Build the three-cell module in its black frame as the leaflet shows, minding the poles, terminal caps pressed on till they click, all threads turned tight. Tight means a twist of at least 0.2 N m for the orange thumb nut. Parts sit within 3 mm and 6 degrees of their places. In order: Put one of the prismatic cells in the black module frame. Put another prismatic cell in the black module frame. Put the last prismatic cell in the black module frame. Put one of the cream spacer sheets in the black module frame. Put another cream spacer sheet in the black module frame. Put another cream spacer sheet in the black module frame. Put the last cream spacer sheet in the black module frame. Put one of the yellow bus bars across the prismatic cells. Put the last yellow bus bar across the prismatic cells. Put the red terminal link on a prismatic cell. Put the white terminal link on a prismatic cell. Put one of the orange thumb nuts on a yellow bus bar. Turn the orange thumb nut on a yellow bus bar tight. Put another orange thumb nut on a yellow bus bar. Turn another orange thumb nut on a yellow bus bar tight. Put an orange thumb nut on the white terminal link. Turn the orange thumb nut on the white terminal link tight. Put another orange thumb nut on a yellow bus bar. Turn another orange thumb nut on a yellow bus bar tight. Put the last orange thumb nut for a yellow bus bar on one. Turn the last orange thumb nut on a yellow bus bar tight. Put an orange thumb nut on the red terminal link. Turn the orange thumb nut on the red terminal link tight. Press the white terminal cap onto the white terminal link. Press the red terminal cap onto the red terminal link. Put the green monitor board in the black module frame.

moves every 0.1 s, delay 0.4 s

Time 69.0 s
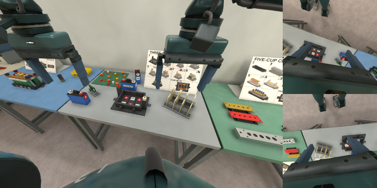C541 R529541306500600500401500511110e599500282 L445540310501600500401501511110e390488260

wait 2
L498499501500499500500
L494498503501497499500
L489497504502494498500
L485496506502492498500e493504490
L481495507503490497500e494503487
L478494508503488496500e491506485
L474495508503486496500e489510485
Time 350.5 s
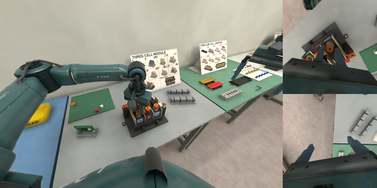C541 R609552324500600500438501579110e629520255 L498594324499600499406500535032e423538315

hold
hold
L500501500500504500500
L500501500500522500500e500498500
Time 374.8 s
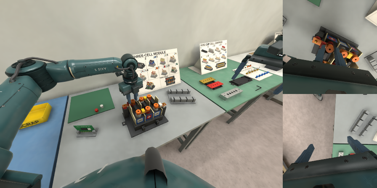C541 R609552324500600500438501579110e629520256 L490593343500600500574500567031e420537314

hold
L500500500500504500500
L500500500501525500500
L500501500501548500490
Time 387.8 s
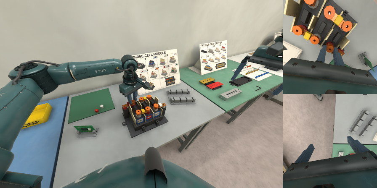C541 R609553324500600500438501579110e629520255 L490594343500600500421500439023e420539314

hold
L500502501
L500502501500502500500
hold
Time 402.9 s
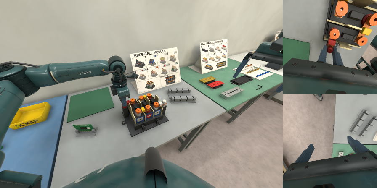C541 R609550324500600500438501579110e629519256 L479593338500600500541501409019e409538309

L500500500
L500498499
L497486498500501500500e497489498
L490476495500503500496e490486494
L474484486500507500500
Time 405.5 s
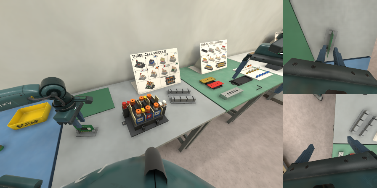C541 R609551324500600500438501579110e629519256 L429603313500600500501500400024e371541265

L500500500
hold
hold
hold
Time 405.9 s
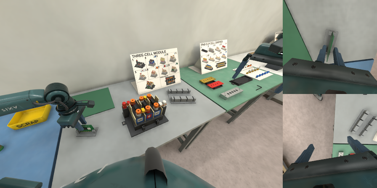C541 R609551324500600500438501579110e629519256 L429608313500600499500499400023e372542265

L500497500
L500484500
L503469500
L517463501500498500500
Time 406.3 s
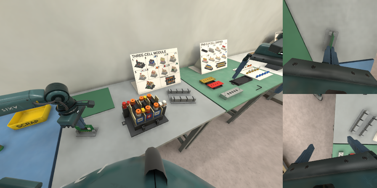C541 R609551324500600500438501579110e629519256 L429608313500600500500500400001e372542265

Re500500500 L533464503500496500500e511490529
L545468504500494500500
L552471505500493500500
L554475504499493499500
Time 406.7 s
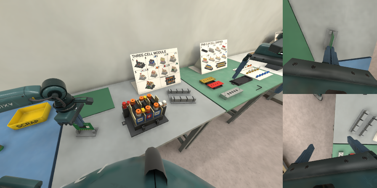C541 R609551324500600500438501579110e629519256 L430601313500600500500500400001e371541265

L555475505500493499500
L555474505500492499500e541482544
L556475504500492499500
L557479504499492500500
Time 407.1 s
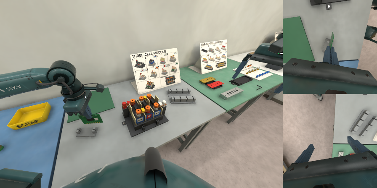C541 R609551324500600500438501579110e629519256 L447587314499600500508500400001e379536281

L558485505499492500500
L559492506500492499500
L560496505500492499500
L560499505500492499500
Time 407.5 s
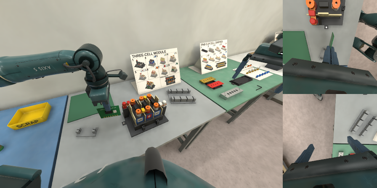C541 R609551324501600500438501579110e629519256 L470577316500600500519500402001e396530300

L556502505500493499500e553493512
L544510504501494499500e542500508
L528519502501496500500e526507505
L513527501e513513504
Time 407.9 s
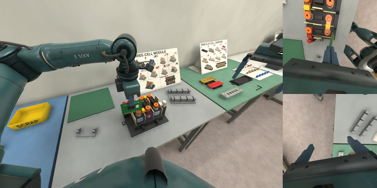C541 R609551324501600500438501579110e629519256 L495572318499600499531500405001e420525313

L504530501500500499500e501513502
L500532501e498516502
L499531501
L500531500
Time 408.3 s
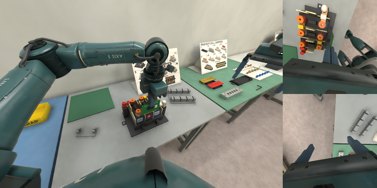C541 R609551324500600500438501579110e629519256 L513576319499600500539500408001e438525317

L500529499
L500518500
hold
L500500500
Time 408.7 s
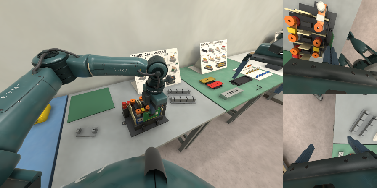C541 R609551324500600500438501579110e629519256 L514589319500600500539500408001e439532317

hold
L500501500
L500505501500499501500
L500509502
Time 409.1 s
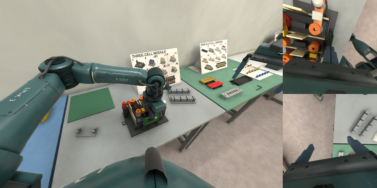C541 R609551324500600500438501579110e629519256 L514597319500600500539500408001e439536318

L500512501500500501500
L500513501
L500513500
L500512500
L500512500
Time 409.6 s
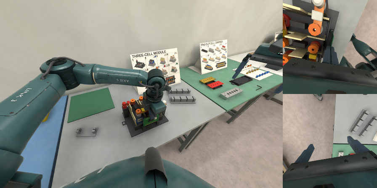C541 R609551324500600500438501579110e629519256 L514599320499600500540500408001e440537318

L500512500
hold
L500502500
hold
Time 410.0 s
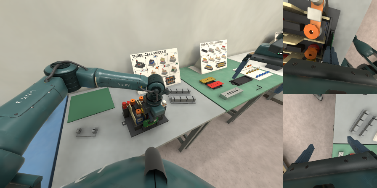C541 R609551324500600500438501579110e629519256 L514604320499600500540500408001e440540318

hold
L500501500500500500513
hold
hold
L500500500
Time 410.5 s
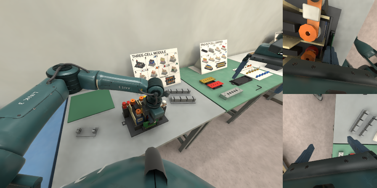C541 R609551324500600500438501579110e629519256 L514607320499600500540500408001e440541318

L500492500
L500476500
L500462501
L499456500
